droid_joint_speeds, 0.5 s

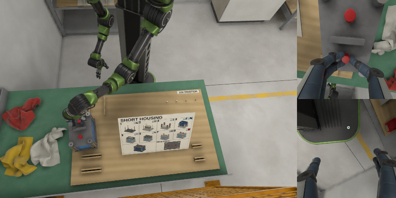R joints 1 -28 83 0 -95 0, 128 -222 548, 0 0 -100, 100 0 0, 126, tips 0 -75 146, 12 74 147, -12 74 147. L joints -14 44 75 25 -88 144, 706 23 1007, -1 2 -100, 57 -82 -2, 8, tips 0 14 144, 12 -13 146, -12 -10 145. Torso joints 604. Base. Camera 882 459 2075, -40 -11 -91, -39 92 7

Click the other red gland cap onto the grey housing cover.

[0.00, 0.00, 0.00, 0.00, 0.00, 0.00, 0.00, 0.000, 0.000, 0.000, 0.000, 0.000, 0.000, 0.000, 0.000, 0.000, 0.00, 0.02, 0.03, 0.00, -0.04, 0.02, 1.00, 0.000, 0.000, 0.000, 0.000, 0.000, 0.000, 0.000, 0.000, 0.000, 0.000, 0.000, 0.000, 0.000]
